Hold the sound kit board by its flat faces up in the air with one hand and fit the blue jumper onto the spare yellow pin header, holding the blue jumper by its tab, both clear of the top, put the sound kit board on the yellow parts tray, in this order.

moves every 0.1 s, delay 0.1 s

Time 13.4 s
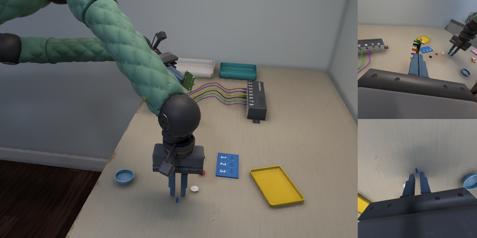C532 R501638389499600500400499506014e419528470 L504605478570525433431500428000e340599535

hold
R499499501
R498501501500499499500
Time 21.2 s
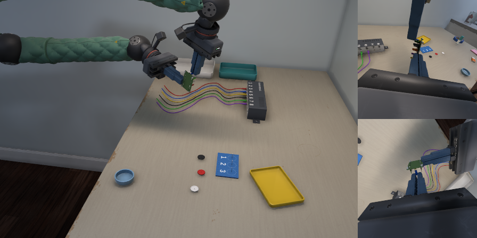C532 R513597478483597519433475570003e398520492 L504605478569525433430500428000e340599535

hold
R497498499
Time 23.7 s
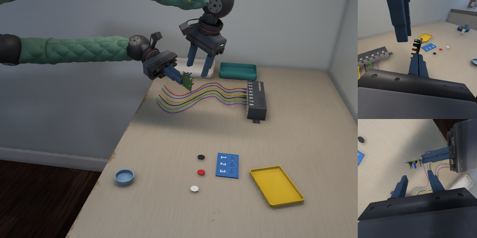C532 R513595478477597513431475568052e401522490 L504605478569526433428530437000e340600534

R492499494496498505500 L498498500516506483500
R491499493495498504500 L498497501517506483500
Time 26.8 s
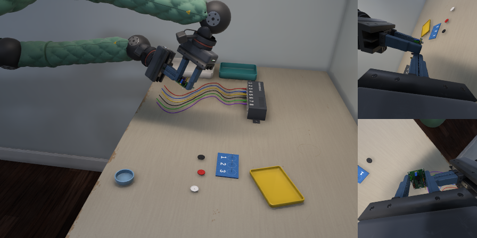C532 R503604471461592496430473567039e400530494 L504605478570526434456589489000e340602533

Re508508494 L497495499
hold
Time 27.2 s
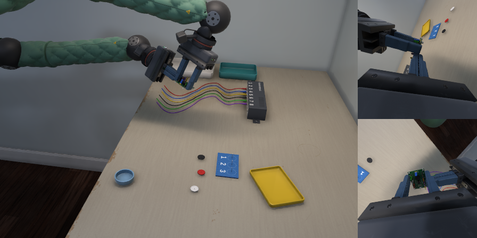C532 R503604471461592495430474566039e400530494 L504605478570526434456589489000e340602533

hold
hold
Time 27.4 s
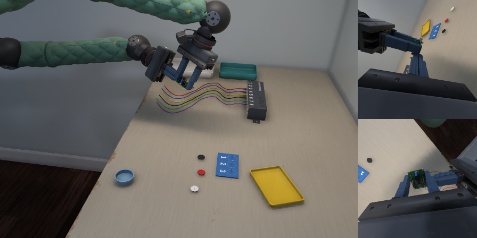C532 R503605471461592495430474566039e400530494 L504605478570526434456589489000e340602533

hold
hold
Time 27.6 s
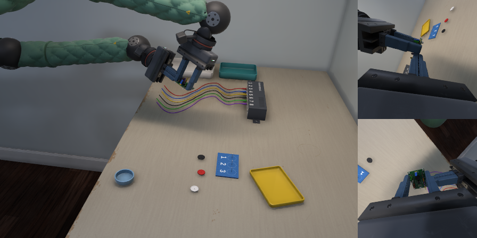C532 R503605471461592495430474566039e400530494 L504605478570526434456589489000e340603533

L497498499
hold
hold
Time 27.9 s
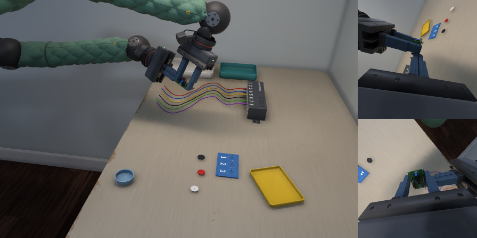C532 R503605471461592495430474566039e400530494 L504605478570526434456589489000e340603533

R499497501
L497497500500500500514
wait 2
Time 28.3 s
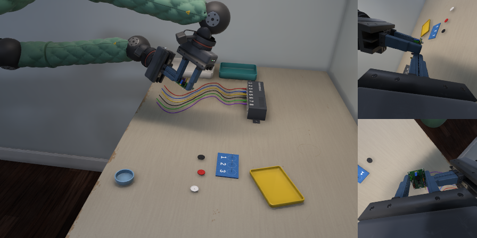C532 R503605471461592495430474566039e400530494 L504605478570526434456589489000e339603533

hold
hold
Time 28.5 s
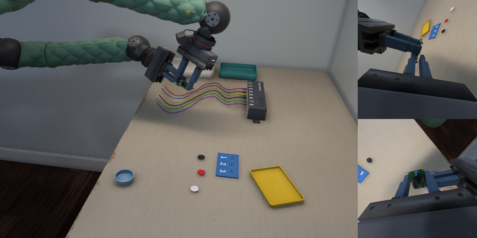C532 R503605471461592495430474567039e400530494 L503605478570526434456589489014e339603533

L496495502
L494492504500500499500
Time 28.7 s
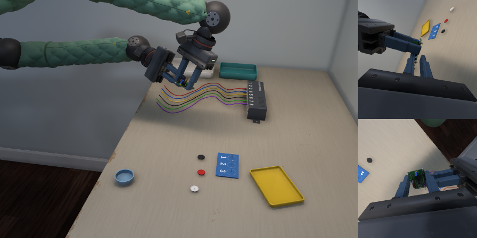C532 R503605471461592495430474567039e400530494 L503605478570526434456589489014e339603534

R500498497 L491491507
R503498493 L488492510
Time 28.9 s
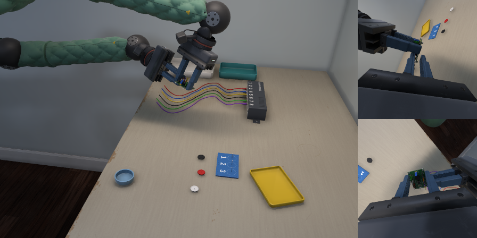C532 R503605471461592495430474567039e400530494 L502604479570526434457589489014e338603536

R509500486500501499500 L486492513501501500500
R514501478499503497500 L483492515500502500500
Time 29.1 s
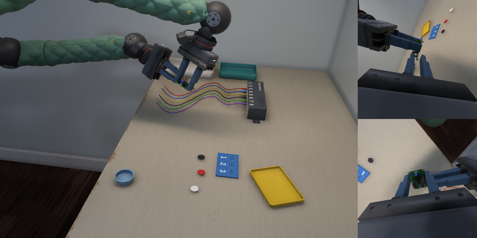C532 R505605469461592495430475567039e402531492 L500603482570526434457589489014e336604540

R521502469499506495500e524513477 L482493515500503500500
R526503462498507493500e529513472 L482495515500503500500
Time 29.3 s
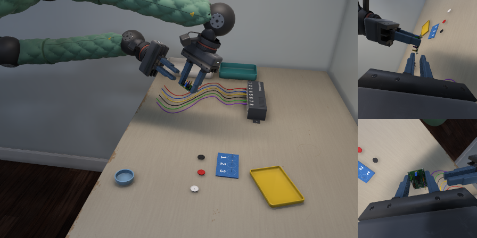C532 R509606464463593495432477569039e405532489 L496602485569526432456589490014e334605544

R530503457498509492500e532515468 L486496511
R530503457498509492500e530517468 L491497505500502500500
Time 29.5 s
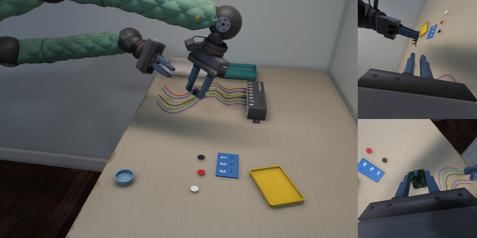C532 R515607455468595496435481573039e410533483 L493601488568526431456589491014e331606547

R530502457498509492500e529517467 L495498503
R530503458499509492500e527518466
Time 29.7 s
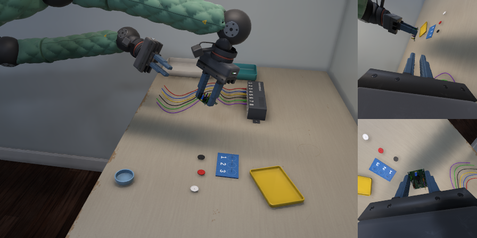C532 R522608446473596497439486578039e415534477 L492601489567526430456589491014e331606548

R530503458499510491500e528517464
R529503459499510491500e526517464
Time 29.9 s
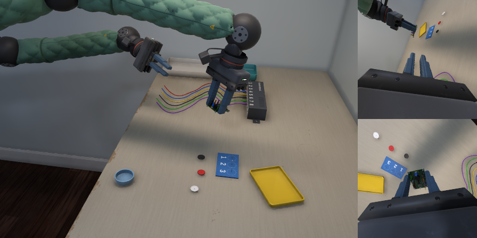C532 R529609437478598498444489582039e420536471 L492601489567526430456589491014e331606548

R529502459499510492500e526519461
R530503458499510492500e525519458
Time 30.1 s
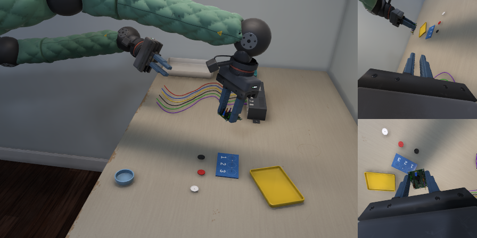C532 R536610428484599498450493586039e425537464 L492601489567526430456589491014e331606548

R530503458500509492500e525519455
R530504458500509491500e525520454
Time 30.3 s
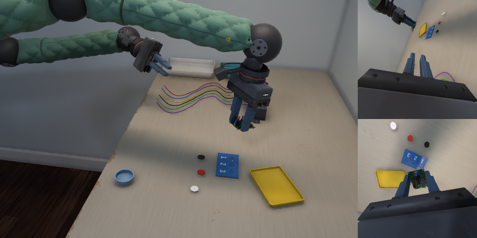C532 R543611419489599499456496590039e429539456 L492601489567526430456589491014e331606548

R528511461501510491500
R525520465501510492500
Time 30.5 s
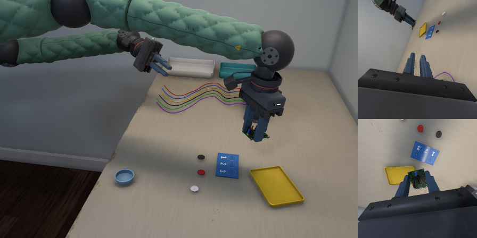C532 R550613410495600500463498593039e433541448 L492601489567526430456589491014e331606548

R519530473501509493500
R513538483501508493500e511534476
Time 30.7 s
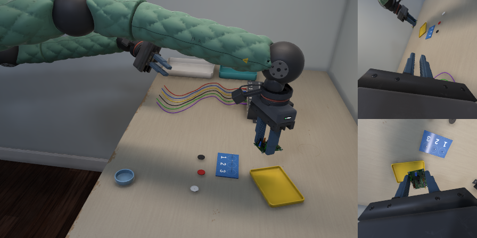C532 R556618403500600501470499595039e436547443 L492601489567526430456589491014e331606548

R507537491501506494500e509531482
R503528495500504496500
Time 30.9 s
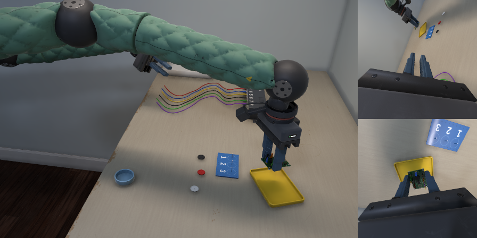C532 R558628400505600501475500597039e437551441 L492601489567526430456589491014e331606548

R501517496500502498500
R499508498500501499500 L498497500500500499500
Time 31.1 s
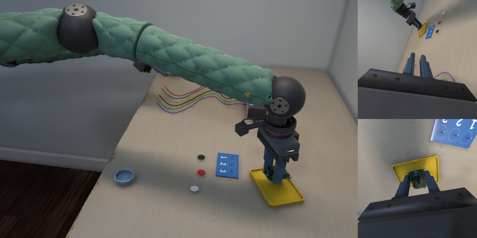C532 R559633399507600501477501597039e437554440 L492601489567526430456589491014e331606548

R498503499 L498497500
hold
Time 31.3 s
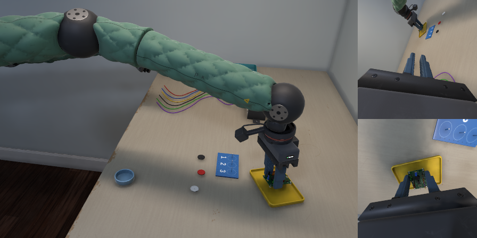C532 R559635398507600501478500598039e437554440 L492601489567526430456590491014e331606548

hold
hold
